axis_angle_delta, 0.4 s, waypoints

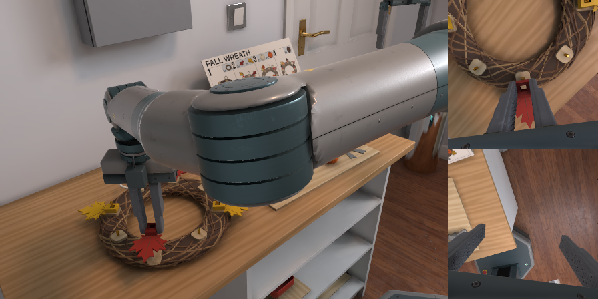R 512 -288 281, -1 0 -100, -34 -94 0, 128. L 403 665 95, 0 0 -100, -59 -81 0, 21. Base. Camera -156 850 576, 73 -48 -49, -57 -82 -5

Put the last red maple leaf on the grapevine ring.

right position: 0.0 0.0 0.0; rotation: 1.00 -0.05 -0.06 0.1
left position: 0.0 0.0 -1.2; rotation: 0.00 0.01 -1.00 0.4; gripper: 0.0
base: 0.0 0.0 0.0
